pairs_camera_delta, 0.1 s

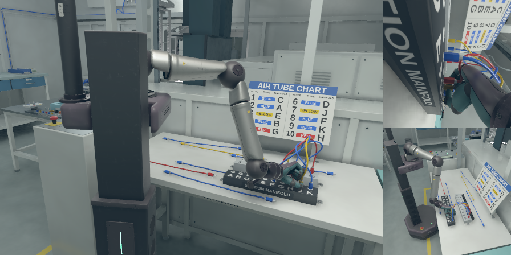R 433 224 1044, 80 59 -5, 39 -46 80, 0, tips 12 36 106, 18 58 108, 6 44 67, -10 42 59, -21 40 53. Base. Camera 554, 2 -96 -29

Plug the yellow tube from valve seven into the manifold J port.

position x=-2 y=+3 z=+1 rotation rx=-0.1 ry=-0.1 rz=+0.1 grip=+11 thumb thumb_x=+6 thumb_y=-8 thumb_z=+3 index index_x=-1 index_y=+8 index_z=+0 middle middle_x=+0 middle_y=-1 middle_z=+7 ring ring_x=+0 ring_y=-2 ring_z=+8 little little_x=+0 little_y=-1 little_z=+3 | base forward=+0 left=+0 turn_left=+0.0
